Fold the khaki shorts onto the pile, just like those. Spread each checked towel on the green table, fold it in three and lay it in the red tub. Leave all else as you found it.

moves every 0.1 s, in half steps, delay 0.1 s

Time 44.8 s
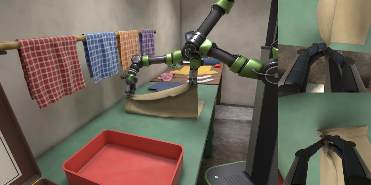C519 R471600526480598500545509589001t500493645i512511646m488511646e575535526 L566575480491600501545503589000t500508644i512495646m488496646e630550417

R511512516495500502500 L520530529497500503500
R512514516495500502500 L519532530497500503500
R512516516496500505500 L519536530497500503500
R513518519496500505500 L519538530497500503500
R513518519496500505500 L521540531497500503500
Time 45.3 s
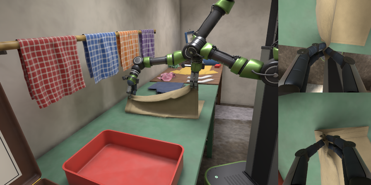C519 R473604529478598497544513589001t500493645i512511646m488511646e577536528 L570581486489599498545506589000t500508644i512495646m488496646e631550418

R513518519494500504500 L521542531497500503500
R513518519 L520544533497500503500
R513518521495500502500 L520544533497500503500
R513518521494500504500 L520542533497500503500
R511518520494500504500 L522542534497500503500
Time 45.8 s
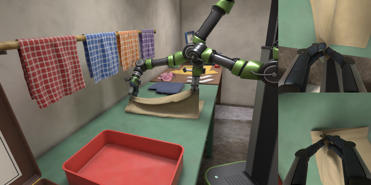C519 R475608533476597493544517588001t500493645i512511646m488511646e578536530 L573590493488599495545510589000t500508644i512495646m488496646e632550419

R513518519494502504500 L522542534496500505500
R512516518494502504500 L522542534496500505500
R513516519494500504500 L522540534494500504500
R512516518494500504500 L522540534494500504500
R512516518494500504500 L521540536494500504500
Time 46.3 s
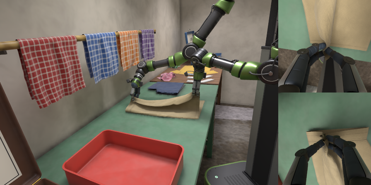C519 R477612537474596489544522587001t500493645i512511646m488511646e578536533 L577599500485599491544514589000t500508644i512495646m488496646e631549422

R512516518494500504500 L521538536496500505500
R512516518494500504500 L521538536496500505500
R512514518494500504500 L522536534496500505500
R511514516494500504500 L522534534494500504500
R511514516494500504500 L520532533
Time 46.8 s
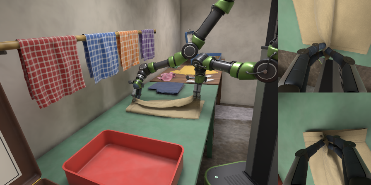C519 R479615541471595485543527586001t500493645i512511646m488511646e578535536 L581607507483598487544519588000t500508644i512495646m488496646e631548427

R511512516494500504500 L521532531494500504500
R511512514 L521530531494500504500
R510510513494500504500 L519528530494500504500
R510510513 L520528529494500504500
R510508513494500504500 L518526528493500506500
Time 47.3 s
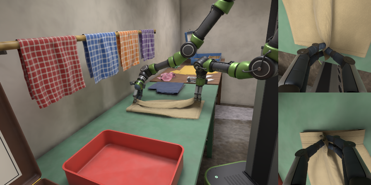C519 R481618544469593481542531585001t500493645i512511646m488511646e576533539 L584613514480597483543524587000t500508644i512495646m488496646e630547433

R510508513494500504500 L518524528493500506500
R509506510 L516522527493500506500
R509506510494500504500 L517520525494500504500
R507506510 L516518523494500504500
R507504510497502503500 L515516520494500504500
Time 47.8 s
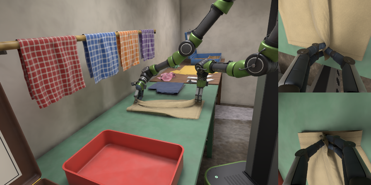C519 R482620547467592477541535584001t500493645i512511646m488511646e574531542 L587618519477595478542530586000t500508644i512495646m488496646e629544440

R505502509497502503500 L513516519
R506502507 L512512516495500502500
R505500504497500501500 L509508510
hold
hold
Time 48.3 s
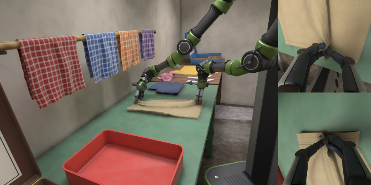C519 R483622548466591475542538583001t500493645i512511646m488511646e572528544 L589621523476594475542534584000t500508644i512495646m488496646e628542444

hold
hold
R504496500503500499500t500528482 L504500500503500499500t500472483i500523487m500523487
R505494502505500498500t500517489i500486493m500485493 L505498502505500498500t500482489i500513492m500512492
R505494502508500497500t500496498i500503498m500503498 L507498505t500503498i500493498m500492498
R505494502508500497500t500480500i500516500m500516500 L507496505506500496500t500519501i500479500m500478500
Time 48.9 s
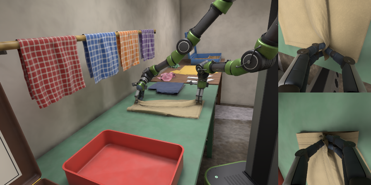C519 R483621549467592477542536583002t500492644i512511646m488511646e574530543 L589621523476594476542532585000t500508644i512494646m488495646e628542444

R505494502508500497500t500478502i500518501m500518501 L507496505506500496500t500522502i500477501m500476501
R507494503508500497500t500480501i500515501m500515501 L505496504506500496500t500518502i500482501
R507494505508500497500t500492501i500506501m500506501 L505498504508500497500t500507500i500492500m500492500
R507494503507500494500t500499500m500501500 L505498504508500497500t500502500i500498500m500499500
R505496502509500495500 L507498505508500497500
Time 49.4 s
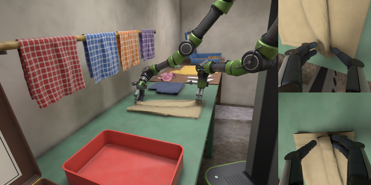C519 R483621550469593482542531585042t500469645i512528647m488529647e576532541 L590621524479596480542528586041t500530645i512471646m488471646e628543443

R505494502509500495500 L507496505506500496500t500499500
R505494504508500497500 L505496504506500496500
R505494504508500497500 L505496504506500496500
R505496502509500495500 L505498504506500496500
R505496502 L505498504505500498500
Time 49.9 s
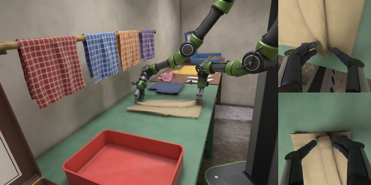C519 R484620551472595487543525587041t500470645i512528647m488528646e577533540 L591620526481597484543523587040t500529645i512471646m488472646e628543442

R505496502506500496500 L505498504
L504498502503500499500
hold
R503496499
hold
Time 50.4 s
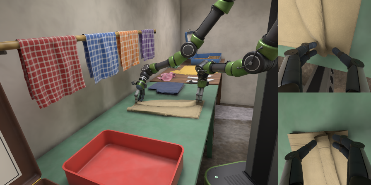C519 R485620552474596490544521587041t500470645i512528647m488528646e578534539 L591620527482597486543520588040t500529645i512471646m488472646e628543442

hold
R502492496 L501494498503500499500
R502490496503500499500 L501490498
R502486495 L502484496505500498500
R502484495505498498500 L502482496505498498500
R503480493505498498500 L500480496505498498500
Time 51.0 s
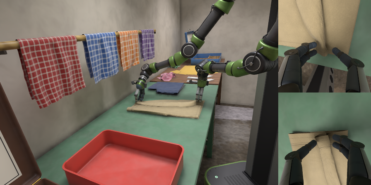C519 R484619551475596491544520588041t500470645i512528647m488528646e579535538 L591618526483598488543518588040t500529645i512471646m488472646e629544440

R505480493508498497500 L499478497506498496500
R506480492508498497500 L497478497506498496500
R507480490508498497500 L495480496506498496500
R509482491508498497500 L496482494506498496500
R511484490508498497500 L494484493507496494500
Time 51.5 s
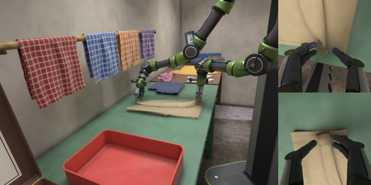C519 R485615550477597495543514589041t500470645i512528647m488528646e582537536 L590615526486599492543513589040t500529645i512471646m488472646e629545438

R511488490509496495500 L492488492509496495500
R514492489511496494500 L488492493511496494500
R520496485512494492500 L483496490514496493500
R526498481514494493500 L475496487515494491500
R534498478517494492500 L465498485515494491500
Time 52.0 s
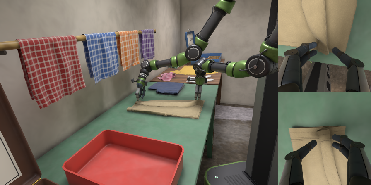C519 R488614548481598502540506591041t500470645i512528647m488528646e584539533 L587613525491600499540505591040t500529645i512471646m488472646e628546434

R541496472517494492500 L457500483515494491500
R549498469517494490500 L449500482517494490500
R554498467517494492500 L444502479517494490500
R557498464519494491500 L437502479517494490500
R558500462519494491500 L435502480517494490500
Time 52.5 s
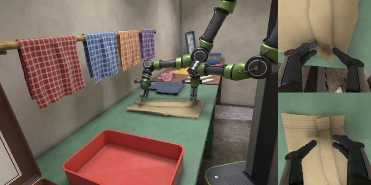C519 R497614543486598513536493593041t500470645i512528647m488528646e593544526 L577614522497599510536492593040t500529645i512471646m488472646e625546432

R557500464519494491500 L436500481517494490500
R555500465517494492500 L441502480517494490500
R549500469517494492500 L446502483517494490500
R543500473517494490500 L454502486517494490500
R534500478517494490500 L464504488517494492500
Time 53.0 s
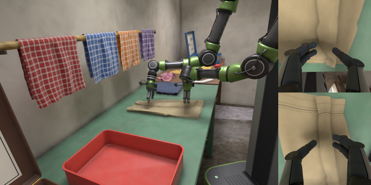C519 R507615537491597524532480593041t500470645i512528647m488528646e602548521 L566614519504598522532478592040t500529645i512471646m488472646e619545431

R528500482517494492500 L475504493515494491500
R519502487513496495500 L485506495511496494500
R515504491509496495500 L490506498509496495500
R512508492506498496500 L496508500
R509510495 L497512501503498497500
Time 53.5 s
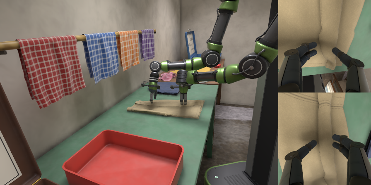C519 R511615534494594532528470591041t500470645i512528647m488528646e604549519 L562615518507595529528470591040t500529645i512471646m488472646e616544431

R507514494503498499500 L497514501
R507514494503498499500 L498516499503498497500
R506516496504498500500 L500516500
R506516496 L501516498504498500500
R503516497503500499500 L501514498
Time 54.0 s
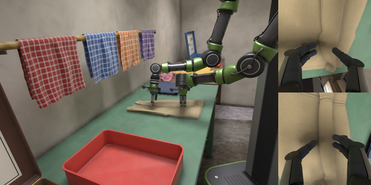C519 R512619534495594535527468591041t500470645i512528647m488528646e605549519 L561619518509595531526468591040t500529645i512471646m488472646e614543432

R503514497503500499500 L501514498503500499500
R503512499503500499500 L501514498503500499500
R503512499503498499500 L501512498
hold
hold
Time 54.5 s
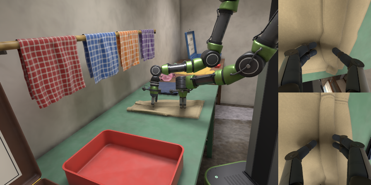C519 R512622534496593536526466591041t500470645i512528647m488528646e604549519 L561621518509594533526466590040t500529645i512471646m488472646e613543433

L503500499
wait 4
R504498502 L503498503
R505496509 L505496509
R507496514 L508496517
R509496519 L508496521
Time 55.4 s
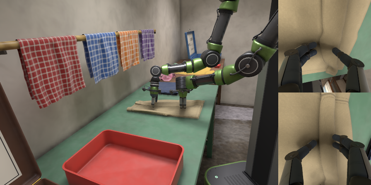C519 R513622534496593536525466591041t500470645i512528647m488528646e604549519 L561622519509594533526466590040t500529645i512471646m488472646e613542433

R509496524 L511498525
R512498527 L512498527
R512498532 L513498530
R514498532 L512496532
R511498533 L511498533
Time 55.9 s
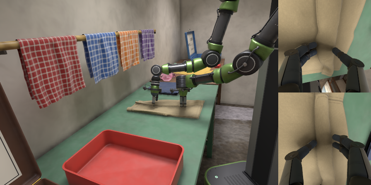C519 R514622540495593536526466591041t500470645i512528647m488528646e605549520 L563621525509594533526466590040t500529645i512471647m488472646e612541437

R513498534 L513498534
R511498533 L511498533
R511498533 L512498532
R511498529 L511498529
R511498525 L510496526
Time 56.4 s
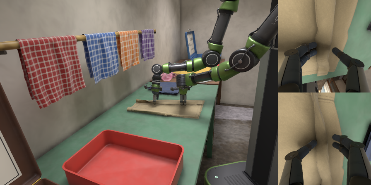C519 R516622547495593536526466591041t500470645i512528647m488528646e606549521 L565621532509594533526466590040t500529645i512471647m488472646e610538442

R508498517
L506498507
hold
hold
hold
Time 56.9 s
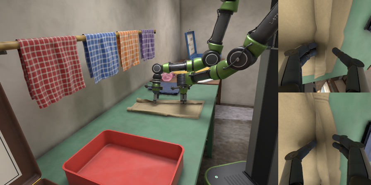C519 R517622549496593536525466591041t500470645i512528647m488528646e606549522 L566621534509594533526466590040t500529645i512471647m488472646e610537443

hold
hold
B499499500
hold
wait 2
B500499500
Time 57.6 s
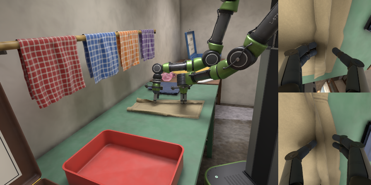C519 R517622550495593536526466591041t500470645i512528647m488528646e607549522 L566621535509594533526466590040t500529645i512471647m488472646e610537443

B499499500
B499498500
B498498500
B498498500
B498498500
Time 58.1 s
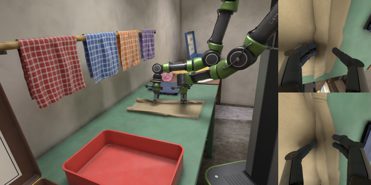C519 R518622551496593536525466591041t500470645i512528647m488528646e607549523 L567621536509594533526466590040t500529645i512471647m488472646e611537444

B498497500
B498497500
B498497500
B498497500
B497497500
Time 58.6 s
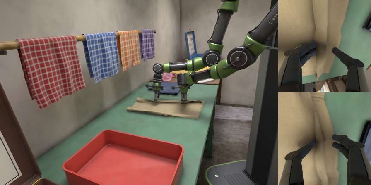C519 R519622552496593536525466591041t500470645i512528647m488528646e608549525 L567621537509594533526466590040t500529645i512471647m488472646e611537446

B497496500
L503498499 B497496500
B497496500
B497496500
B497496500
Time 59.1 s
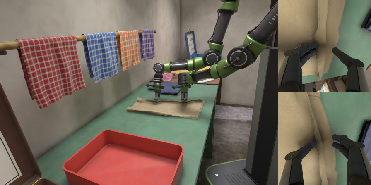C519 R520622555496593536525466591041t500470645i512528647m488528646e609549527 L569621540509594533526466590040t500529645i512471647m488472646e613537448

B497496500
B497496500
B497495501
B496495501
B496495500
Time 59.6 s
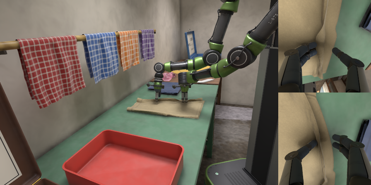C519 R521622557495593536525466591041t500470645i512528647m488528646e611549530 L570621542509594533526466590040t500529645i512471647m488472646e614537451

B497496499
R503496499 B497496500
Li500501500 B497496500
B496495500
B497496500
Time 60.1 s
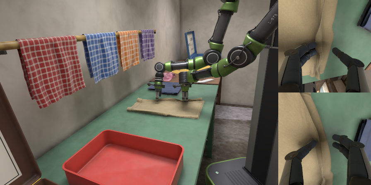C519 R523621560496593536525466591041t500470645i512528647m488528646e612549532 L571621545509594533526466590040t500529645i512472646m488472646e615537454

B497496500
B497496500
B497496500
B497496500
B497497500
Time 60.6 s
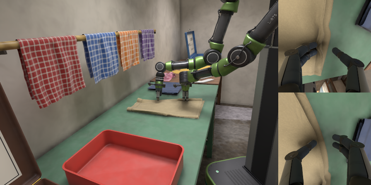C519 R524621562495593536525466591041t500470645i512528647m488528646e613549534 L573621547509594533526466590039t500529645i512472646m488472646e617537456

B497497500
B498497500
B498497500
B498497501
hold
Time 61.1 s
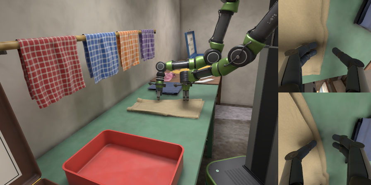C519 R525621564495593536525466591041t500470645i512528647m488528646e614549536 L574621549509594533526466590039t500529645i512472646m488472646e618537458

B499498500
B499498499
B499498500
B499499500
hold
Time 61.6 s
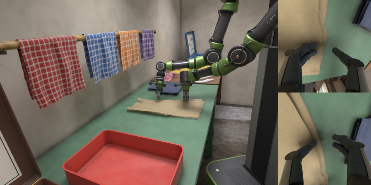C519 R525621565495593536525466591041t500470645i512528647m488528646e615549537 L574621550509594533526466590039t500529645i512472646m488472646e618537458

B499499500
hold
B497496500
B491488500
B485481500
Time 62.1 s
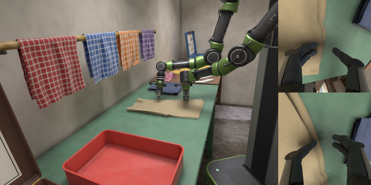C519 R526621566496593536525466591041t500470645i512528647m488528646e616549540 L575621551509594533526466590040t500529645i512472647m488472646e619537461

L507498505500500500500 B486482501
L507500505 B493490500
hold
hold
hold
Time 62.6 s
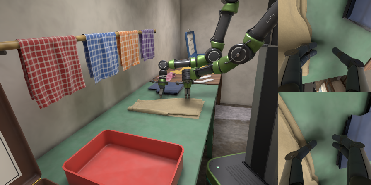C519 R530621573495593536525466591041t500470645i512528647m488528646e619549545 L579621558509594533526466590039t500529645i512472647m488472646e622537466

hold
hold
Lm500499500
hold
hold
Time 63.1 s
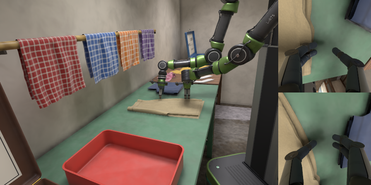C519 R530621573495593536525466591041t500470645i512528647m488528646e619549545 L578621558509594533526466590039t500529645i512472646m488472646e622537466

hold
hold
hold
hold
R503496499t500499500i500501500m500501500 L503496499t500501500i500498500m500498500
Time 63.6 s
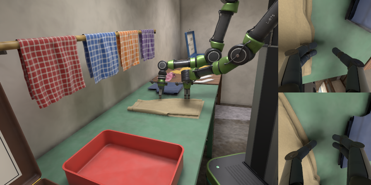C519 R529621572495593536525466591041t500470645i512528647m488528646e619549545 L578621557509594533525466590039t500529645i512472646m488472646e622537466

R503486499499504502500t500491500i500509500m500510500 L502488496499504502500t500510500i500490500m500489500
R502476496497506501500t500488500i500512500m500512500 L500476491499506502500t500513500i500487500m500485500
R502464495497510501500 L499464488498510504500
R505458493497514503500 L498458484497512503500m500494500
R505454493495516502500 L496454481497516503500m500499500
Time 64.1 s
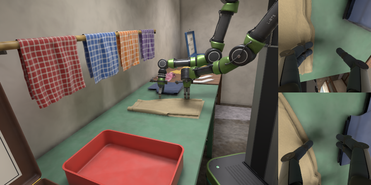C519 R529617572496594535530468590063t500459645i512539647m488539646e620549545 L578617556509594532530467589065t500541645i512460647m488458646e623539464

R508456492495518502500 L494456478496516505500m500501500
R507462490495520502500 L490462474496520505500
R507472488492522503500 L490472469495522507500
R506482485491528505500 L488482464493528506500
R509490484489534506500 L485490460492534508500
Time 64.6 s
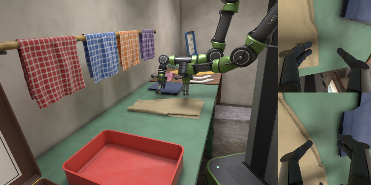C519 R531611570499595531543473586064t500459645i512540647m488540646e622550544 L576610551510596528543471585065t500542645i512460646m488459646e623539462

R511494481489538506500 L479494454491538509500
R513498475486542507500 L477498448489540510500
R513498471486542507500 L474498440489542510500
R515498467486544507500 L470498434489542510500
R515500465486544507500 L468498429489542510500
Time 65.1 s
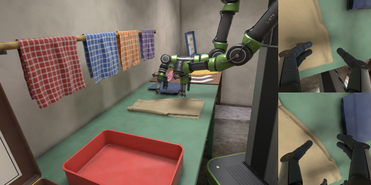C519 R533610565503598522566482573064t500459645i512540647m488540646e626551543 L571610541510598518566480572065t500542645i512460646m488459646e617536463

R517500462486542507500 L465500426489542510500
R519500458486542507500 L463502420489542510500
R519500456486542507500 L460500417490542509500
R519502456488540508500 L459502414490540509500
R520502454489538506500 L457502413491538509500
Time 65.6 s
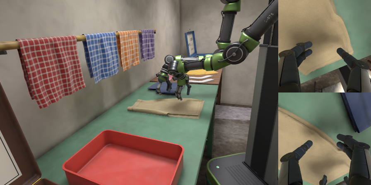C519 R536611557503599512585491552064t500459645i512540647m488540646e634551540 L563611525507599509585489551065t500542645i512460646m488459646e612534462

R520504454489536506500 L457502413491536509500
R520502454489536506500 L459502414491534509500
R519504456489534506500 L462504418491532509500
R519504458489530504500 L463504420492530508500
R517504462491526505500 L466504428493528506500
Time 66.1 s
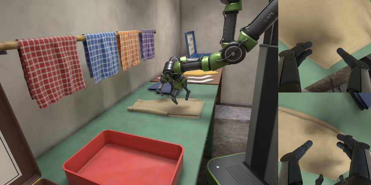C519 R539612549501600503595498530064t500459645i512540647m488540646e641552539 L554612508502600503595497531065t500542645i512460646m488459646e608533458

R515504465492522503500 L469504436493524506500
R511502476495516502500 L480502456
R506500485 L489500475497508503500
R502498495499504502500
L500498496
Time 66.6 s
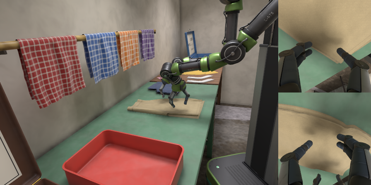C519 R541612544500600500598500520064t500459645i512540647m488540646e644552538 L550612500500600500598500520065t500542645i512460646m488459646e606532457

R503498499
hold
hold
B503505494
B508513483
B514523469
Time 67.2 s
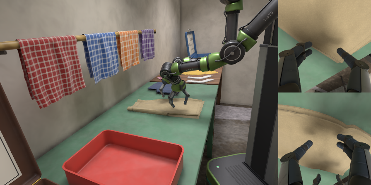C519 R542612545500600499598500518064t500459645i512540647m488540646e644552536 L550612501500600500598500518065t500542645i512460646m488459646e604532456

B520532458
B526540448
B530546439
B534551432
B537554427
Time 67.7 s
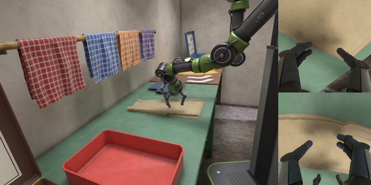C519 R543612545500600500600500498064t500459645i512540647m488540646e643552517 L543612500500600500600500498065t500542645i512460646m488459646e588532446

B539556423
B539556422
B538555424
B536553428
B533549433
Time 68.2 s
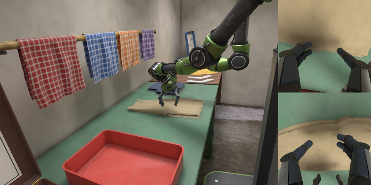C519 R546612547500600500596500471064t500459645i512540647m488540646e634552492 L533612504500600500596500471065t500542645i512460646m488459646e562532439

B529544441
B524537450
B518529461
B513520473
B507511485
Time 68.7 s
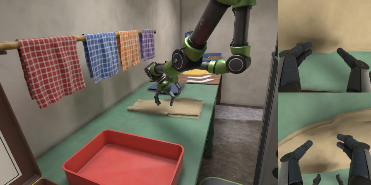C519 R548612547500600500589500455064t500459645i512540647m488540646e626552478 L528612507500600500589500455065t500542645i512460646m488459646e546532438

hold
hold
hold
hold
hold
